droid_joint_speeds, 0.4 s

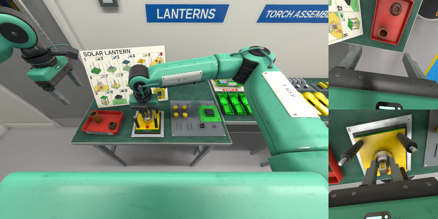R joints 94 8 -93 107 -88 86 -82, 434 84 80, 0 0 -100, 1 -100 0, 27. L joints 103 73 -81 122 104 -105 -38, 446 362 216, 1 0 -100, -100 -1 -1, 90. Torso joints 529. Base. Head 0 52. Camera 130 2 513, 61 0 -79, 0 -100 0

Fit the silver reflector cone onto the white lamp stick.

[-0.03, 0.00, -0.03, 0.00, -0.03, -0.02, 0.00, 1.00, 0.00, 0.00, 0.00, 0.00, 0.00, 0.00, 0.00, 0.18, 0.000, 0.000, 0.000, 0.000, 0.00, 0.00]
